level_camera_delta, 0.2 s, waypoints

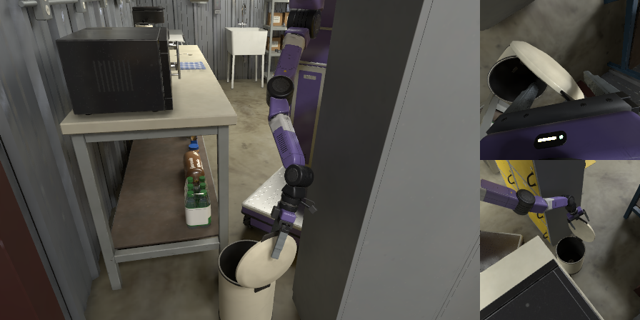R 132 756 773, -29 91 -30, -2 -32 -95, 110. Camera 1306, 1 48 88, 100 -2 0

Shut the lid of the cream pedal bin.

R489495525496507500501
